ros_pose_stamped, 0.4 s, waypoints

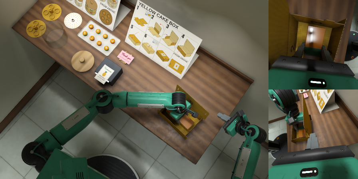R 667 -420 218, 22 74 -64, 96 -29 0, 0. L 613 -260 51, -8 -25 -97, -96 29 0, 55. Base. Camera 201 -279 1670, 25 19 -95, 49 -87 -5
right_pose: {position: {x: 0.6667, y: -0.4204, z: 0.2182}, orientation: {x: -0.726, y: -0.540, z: -0.341, w: 0.254}}
right_gripper: {position: 0.0000}
left_pose: {position: {x: 0.6127, y: -0.2601, z: 0.0512}, orientation: {x: 0.590, y: -0.797, z: 0.077, w: 0.104}}
left_gripper: {position: 0.0547}
base: {forward: 0.0000, left: 0.0000, turn_left: 0.000}

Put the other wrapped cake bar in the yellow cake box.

right_pose: {position: {x: 0.6664, y: -0.4205, z: 0.2184}, orientation: {x: -0.726, y: -0.540, z: -0.341, w: 0.254}}
right_gripper: {position: 0.0001}
left_pose: {position: {x: 0.6125, y: -0.2603, z: 0.0488}, orientation: {x: 0.590, y: -0.797, z: 0.077, w: 0.104}}
left_gripper: {position: 0.0697}
base: {forward: -0.0001, left: 0.0000, turn_left: 0.000}
